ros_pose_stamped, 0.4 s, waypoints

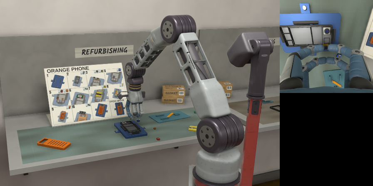R 692 -435 41, 2 -4 -100, 51 -86 4, 8, tips 18 -13 131, 18 12 131, -18 6 129, -18 -6 129. Base. Camera 437 1169 661, 14 -95 -29, -99 -14 1
pose: {position: {x: 0.6919, y: -0.4347, z: 0.0415}, orientation: {x: 0.964, y: 0.265, z: 0.005, w: 0.020}}
gripper: {position: 0.0082}
thumb: {thumb_x: 0.0184, thumb_y: -0.0126, thumb_z: 0.1307}
index: {index_x: 0.0184, index_y: 0.0115, index_z: 0.1311}
middle: {middle_x: -0.0184, middle_y: 0.0060, middle_z: 0.1291}
ring: {ring_x: -0.0184, ring_y: -0.0059, ring_z: 0.1293}
base: {forward: 0.0000, left: 0.0000, turn_left: 0.000}

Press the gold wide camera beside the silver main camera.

pose: {position: {x: 0.7013, y: -0.4342, z: 0.0273}, orientation: {x: 0.964, y: 0.266, z: 0.002, w: 0.003}}
gripper: {position: 0.0000}
thumb: {thumb_x: 0.0184, thumb_y: -0.0067, thumb_z: 0.1269}
index: {index_x: 0.0184, index_y: 0.0015, index_z: 0.1251}
middle: {middle_x: -0.0184, middle_y: 0.0002, middle_z: 0.1256}
ring: {ring_x: -0.0184, ring_y: -0.0001, ring_z: 0.1257}
base: {forward: -0.0001, left: -0.0001, turn_left: 0.000}
